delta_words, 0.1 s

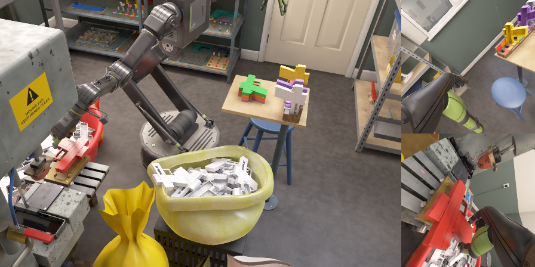R -480 906 987, -38 90 23, -50 1 -87, 28, tips 16 17 124, 16 75 125, 6 45 63, -10 43 55, -22 42 51. L 413 712 1863, 0 100 0, -88 0 48, 96, tips 15 12 123, 21 -106 124, 4 -106 125, -13 -107 122, -28 -104 102. Base. Camera 975, 3 65 76, 100 -4 0

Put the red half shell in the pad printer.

R left 6 down 8 near 18 ccw 1 close 15t501523495i503477494m500500500r500500500l501500500 L right 0 tipaway 0 B500500500
